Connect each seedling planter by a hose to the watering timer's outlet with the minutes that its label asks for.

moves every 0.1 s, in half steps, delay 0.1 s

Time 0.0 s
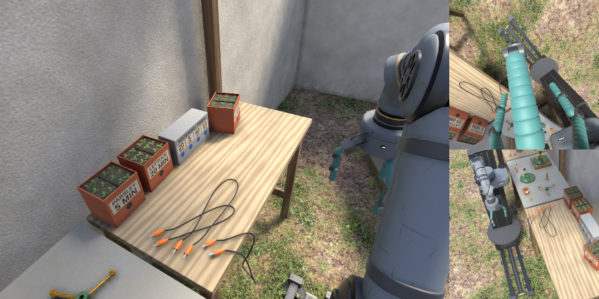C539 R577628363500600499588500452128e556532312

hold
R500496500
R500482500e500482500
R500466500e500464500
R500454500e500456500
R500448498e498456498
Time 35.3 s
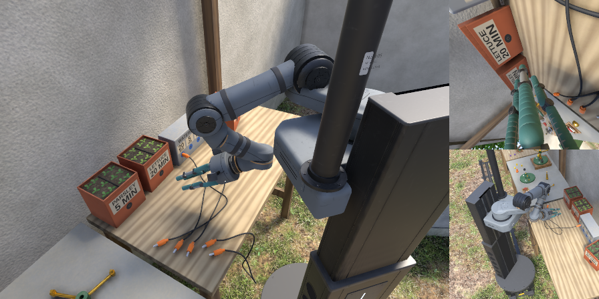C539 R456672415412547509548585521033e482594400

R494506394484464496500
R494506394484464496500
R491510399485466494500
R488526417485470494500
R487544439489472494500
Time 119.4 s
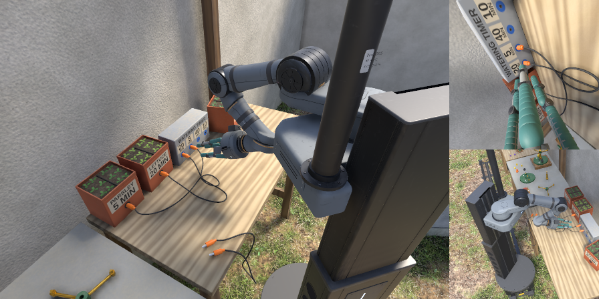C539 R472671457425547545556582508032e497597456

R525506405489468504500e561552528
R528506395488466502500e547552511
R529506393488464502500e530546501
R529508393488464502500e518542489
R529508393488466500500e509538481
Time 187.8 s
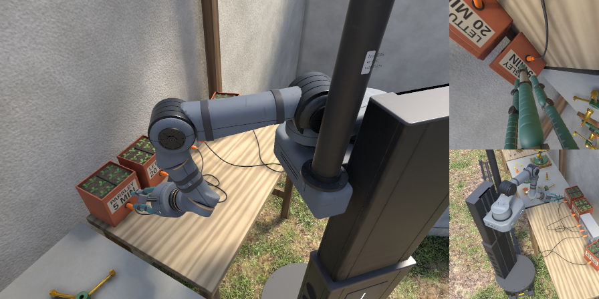C539 R422671395423548543542588477032e469576363

R495522505
hold
hold
R500500500500500498500
hold
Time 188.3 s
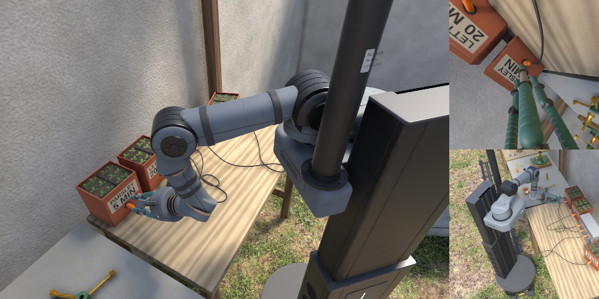C539 R421675396424548544542588476032e469581363

hold
R500500500
hold
R493504503502500498497
R485510506509498495500
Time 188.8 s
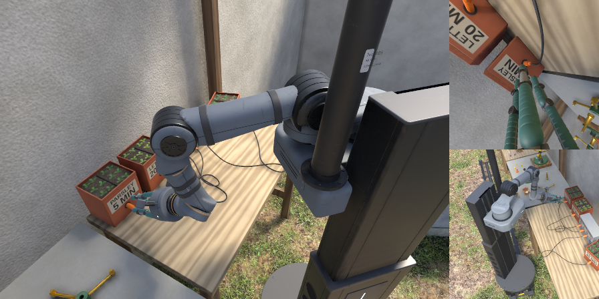C539 R421676396424549544542587476032e469581363

R474516508515498492495
R468522509518498491500
R470522510516498490500
R480520511511500494500
R487518508505500497500
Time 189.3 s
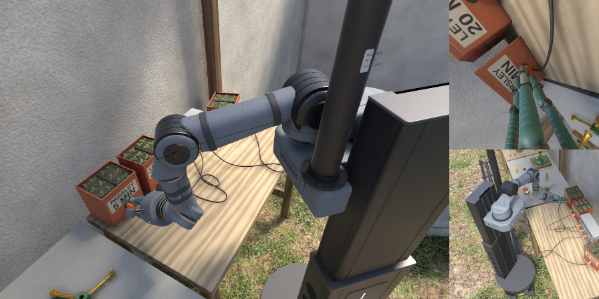C539 R414681398427547549549587489027e470585362

R491516507
R493512507
R497508504
R500504500
hold
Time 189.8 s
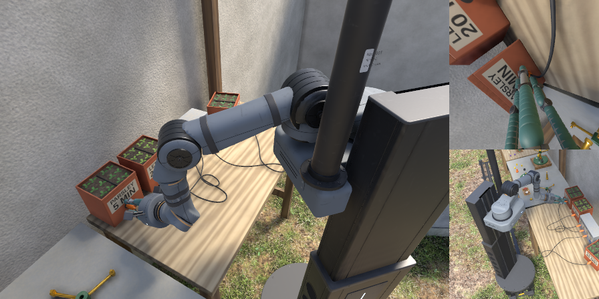C539 R412684400428548550550586490027e471590364

R500500500
R500500502500500500481
hold
R500500500
hold
hold
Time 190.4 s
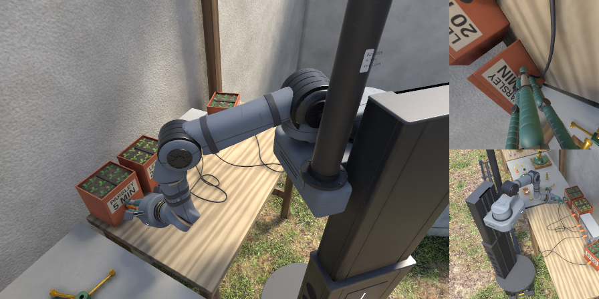C539 R412684400428548550550586490020e471590364

hold
hold
hold
hold
hold
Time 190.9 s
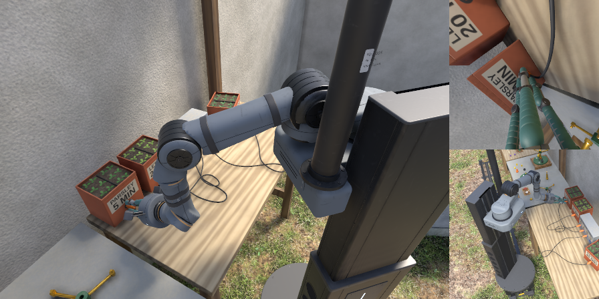C539 R412684400428548550550586490018e471590364

hold
hold
hold
hold
hold
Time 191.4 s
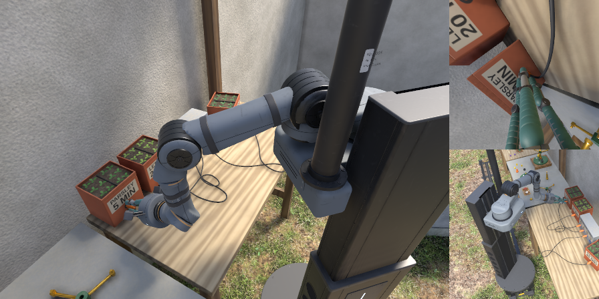C539 R412684400428548550550586490018e471590364

hold
hold
hold
hold
hold
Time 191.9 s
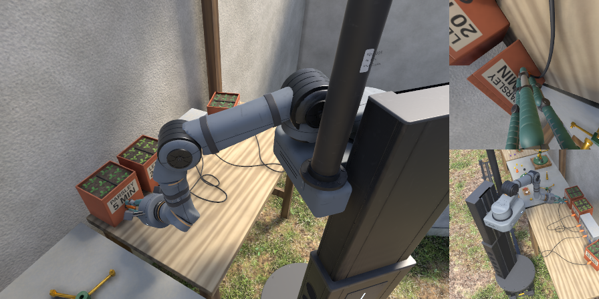C539 R412684400428548550550586490018e471590364

hold
hold
hold
hold
hold
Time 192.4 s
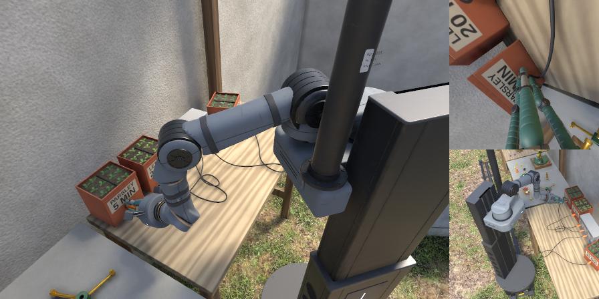C539 R412684400428548550550586490018e471590364

hold
hold
hold
hold
hold
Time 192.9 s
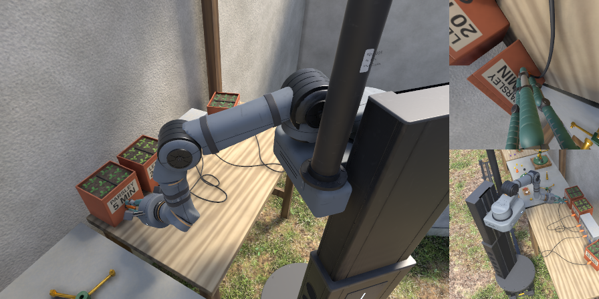C539 R412684400428548550550586490018e471590364

hold
hold
hold
hold
hold
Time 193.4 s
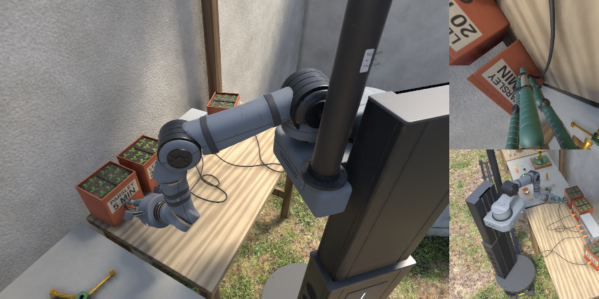C539 R412684400428548550550586490018e471590364

hold
hold
hold
hold
hold
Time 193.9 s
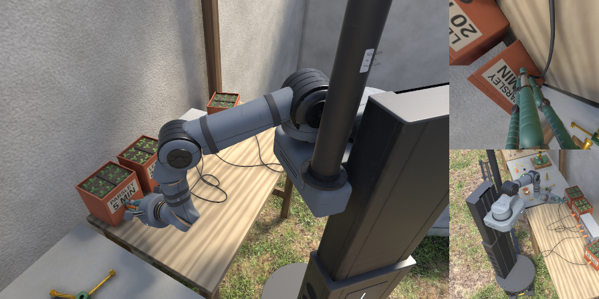C539 R412684400428548550550586490018e471590364

hold
hold
hold
hold
hold
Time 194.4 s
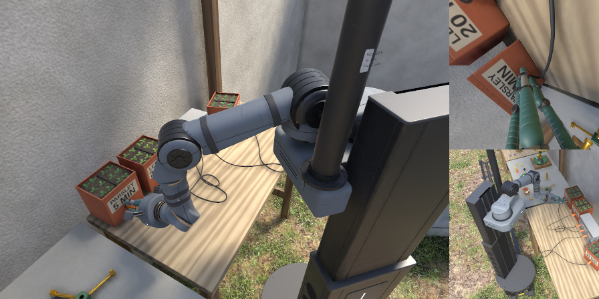C539 R412684400428548550550586490018e471590364

hold
hold
hold
hold
hold
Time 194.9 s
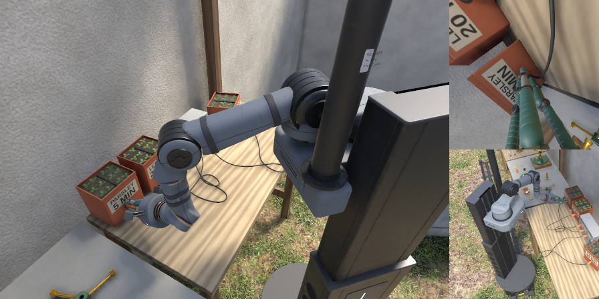C539 R412684400428548550550586490018e471590364

hold
hold
hold
hold
hold
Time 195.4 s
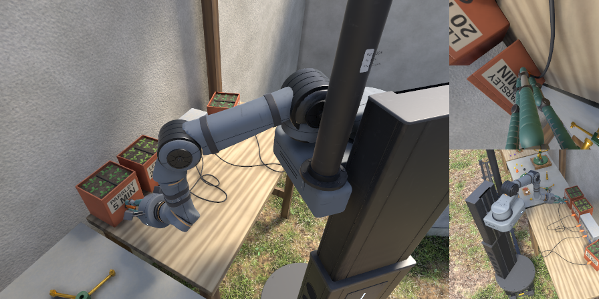C539 R412684400428548550550586490018e471590364

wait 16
R494498501502500502500
R489498504
R483496507501498504500
R480494509499498506500
R480494511488498512500
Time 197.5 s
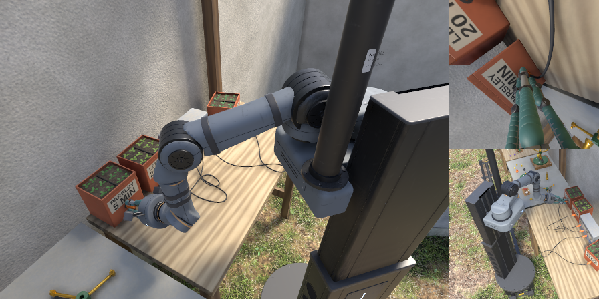C539 R412684400428547550549586490018e471590364

R482494511477500519500
R482494513472500522500
R484494514470500522500
R484494514470500522500
R484494514470500522500
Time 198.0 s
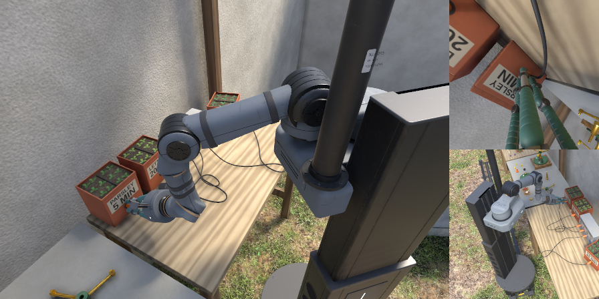C539 R412684400422548540539588472019e469590371

R483494516470500522500
R485494516470500522500
R485496516470500522500
R485496516473502520500
R488496512484502514500
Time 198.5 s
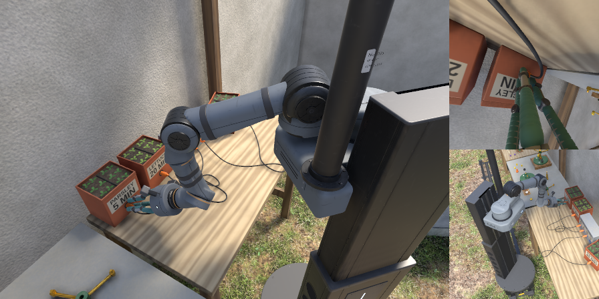C539 R412684401414544526526581447019e470593383

R493496509
R497498506500500502500
R502500502
hold
hold
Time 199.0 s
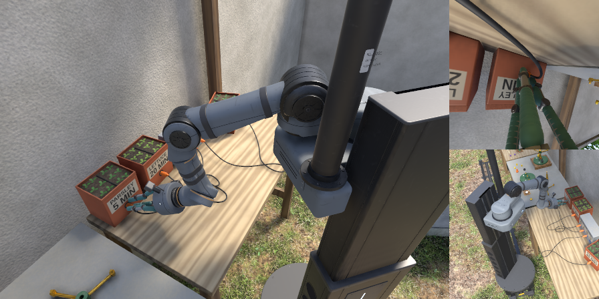C539 R412685401412542522523578441019e470594386

hold
hold
hold
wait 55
R500500502500500500510
R500500502500500500507
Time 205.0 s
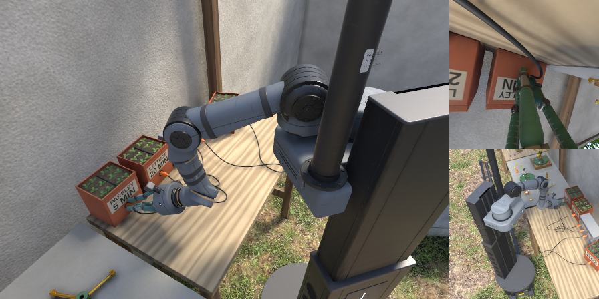C539 R412685401412542522522578441019e470594386

hold
hold
R502496500
R516482498
R531468497500500500515
